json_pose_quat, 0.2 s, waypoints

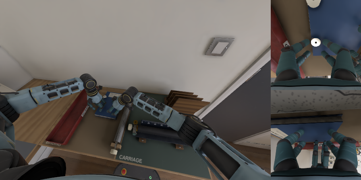R 438 216 45, 7 59 -81, -99 11 0, 59, tips 19 -38 131, 19 38 131, -19 38 131, -19 -38 131. L 429 318 40, -8 1 -100, -10 -100 0, 31, tips 19 24 131, 19 -24 131, -19 -23 131, -19 23 131. Base. Camera 129 13 587, 67 11 -74, 16 -99 0
{"right": {"position": [0.438, 0.216, 0.045], "rotation": [0.233, -0.635, 0.707, 0.207], "gripper": 0.059, "thumb": [0.019, -0.038, 0.131], "index": [0.019, 0.038, 0.131], "middle": [-0.019, 0.038, 0.131], "ring": [-0.019, -0.038, 0.131]}, "left": {"position": [0.429, 0.318, 0.040], "rotation": [0.004, -0.998, 0.048, 0.041], "gripper": 0.031, "thumb": [0.019, 0.024, 0.131], "index": [0.019, -0.024, 0.131], "middle": [-0.019, -0.023, 0.131], "ring": [-0.019, 0.023, 0.131]}, "base": [0.000, 0.000, 0.000]}

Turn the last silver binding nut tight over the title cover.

{"right": {"position": [0.438, 0.216, 0.035], "rotation": [0.230, -0.636, 0.706, 0.208], "gripper": 0.062, "thumb": [0.019, -0.036, 0.132], "index": [0.019, 0.042, 0.132]}, "left": {"position": [0.432, 0.308, 0.038], "rotation": [-0.008, -0.972, -0.233, 0.041], "middle": [-0.019, -0.023, 0.130]}}
